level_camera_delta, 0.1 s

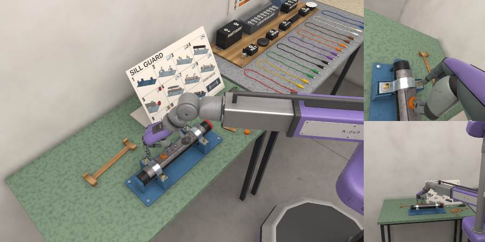R -104 814 568, 0 100 0, -100 0 -9, 16, tips 15 24 121, 16 74 123, 7 36 87, -9 32 78, -18 32 70. Base. Camera 929, -2 75 66, 100 2 0

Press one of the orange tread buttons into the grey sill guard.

R500505500500500501503t499497502i499500500m500500500r500500500l500500501 B500500500
